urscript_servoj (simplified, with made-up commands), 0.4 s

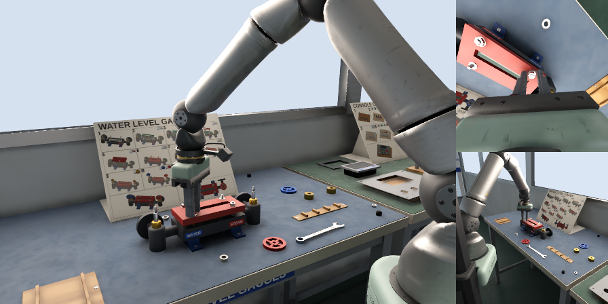R joints 39 33 15 103 -12 45 -6, 494 -238 942, 0 0 -100, 22 98 0, 21. Torso joints 544. Camera 321 472 1262, 12 -96 -24, -99 -12 0
servoj([0.6866, 0.5761, 0.2644, 1.8039, -0.2025, 0.7911, -0.1002])
rq_move(206)
set_torso([0.544])

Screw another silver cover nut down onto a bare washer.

servoj([0.8659, 0.6156, 0.5049, 1.8071, -0.3967, 0.8210, -0.8847])
